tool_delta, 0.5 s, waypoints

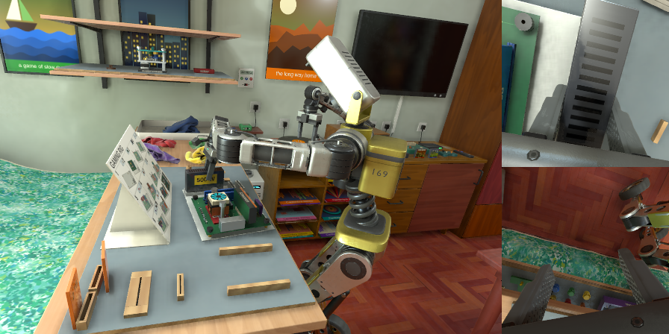R 293 350 1339, 0 100 0, 69 0 -73, 69. L -138 463 1064, -20 98 -8, -37 0 93, 40. Base. Camera 558, 3 36 93, 100 -8 0

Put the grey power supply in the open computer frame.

R500500500 L498500509500500500460 B500500500
